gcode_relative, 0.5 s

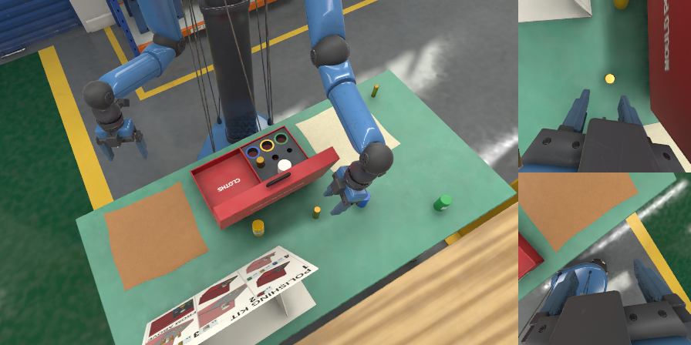R 355 -389 942, 19 -3 -98, -15 -99 0, 94. L 634 178 920, 1 -33 -94, -100 -4 1, 49. Base. Camera 998 -77 1843, -48 7 -88, 20 98 -4

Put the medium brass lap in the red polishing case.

T2 G91 G1 X8.6 Y-30.3 Z-0.4 A-1.0 B-0.2 C-6.9 S49.2
